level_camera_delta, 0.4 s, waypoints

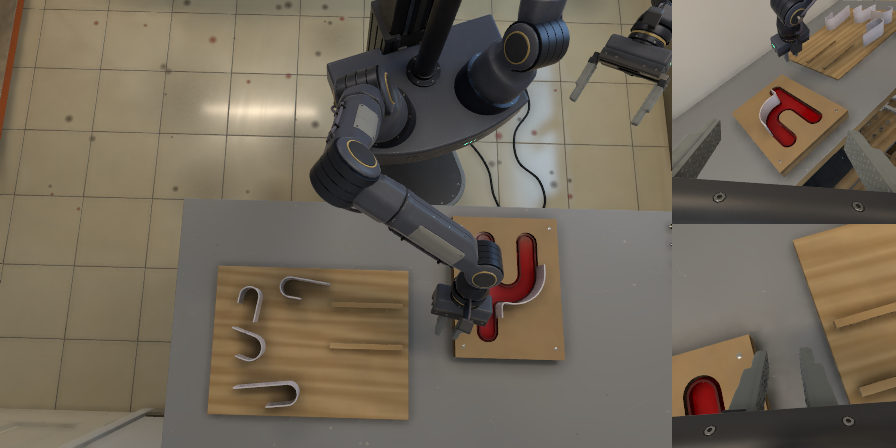R 240 1066 -21, -13 83 -55, -97 0 23, 27. L 515 864 401, -44 41 -80, -69 42 60, 110. Base. Camera 1181, 0 98 19, 100 0 0

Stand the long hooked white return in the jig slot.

R360503440501483500500 L500500500500500500500
